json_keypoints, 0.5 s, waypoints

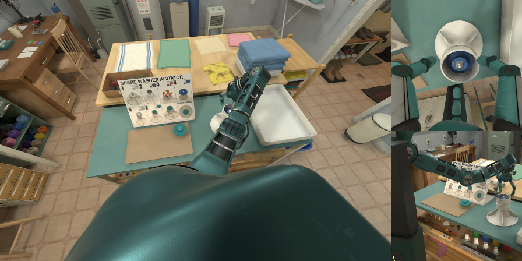R 410 -455 187, -1 2 -100, -93 -37 1, 92, tips 0 -54 152, 47 27 153, -47 27 152. Camera 87 -35 767, 43 -26 -86, -51 -86 0
{"arm": {"points": [411.5, -456.7, 307.4, 462.1, -434.1, 187.1, 357.9, -475.2, 187.7], "thumb": [0.0, -54.0, 152.4], "index": [47.3, 27.3, 152.6], "middle": [-47.1, 27.2, 152.3]}}

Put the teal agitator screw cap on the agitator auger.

{"arm": {"points": [405.4, -331.0, 313.6, 451.3, -326.5, 196.8, 387.9, -364.3, 193.7], "thumb": [0.0, -38.1, 152.5], "index": [30.6, 17.8, 152.6], "middle": [-31.9, 18.4, 152.4]}}
